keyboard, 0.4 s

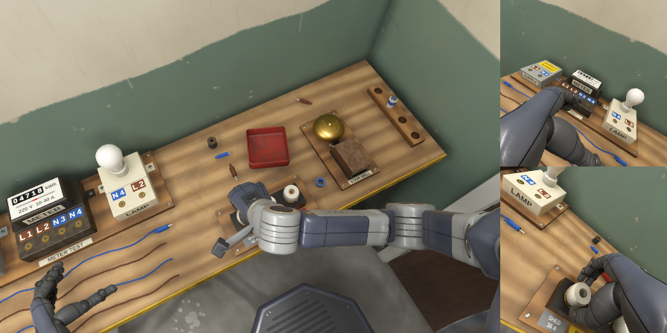R -31 772 246, 1 100 0, -47 1 88, 41, tips 15 19 125, 24 74 126, 6 74 125, -10 42 56, -22 42 51. L -336 683 90, 28 57 77, 94 0 -34, 96, tips 15 12 123, 21 -106 124, 4 -106 125, -13 -107 122, -28 -104 102. Base. Camera 854, -2 90 43, 100 2 0

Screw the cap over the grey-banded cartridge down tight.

R> w1 q44 middle 0 1 0 ring 0 -1 5 little 0 -2 7
